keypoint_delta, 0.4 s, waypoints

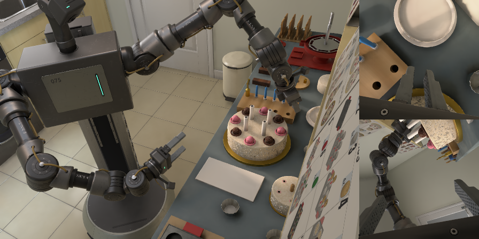R -76 797 772, 74 -18 65, -8 93 35, 110. L 368 810 933, 41 91 5, 11 0 -99, 17. Base. Camera 1758, -7 66 75, 99 10 0

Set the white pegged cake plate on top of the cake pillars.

R499499501500501499500501499 L559541506519474439554474435 B500500499
